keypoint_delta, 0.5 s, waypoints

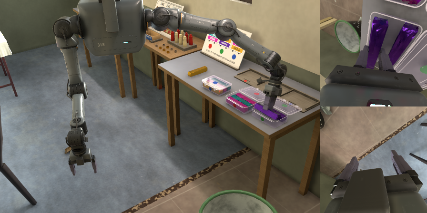R -446 1105 1173, 0 100 0, -100 0 -9, 94. L 521 984 1463, -26 89 -38, 75 43 50, 31. Base. Camera 1857, -4 54 84, 100 6 0

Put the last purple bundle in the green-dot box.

R500500500501499500501500500 L498531498512506507490493492 B500500500
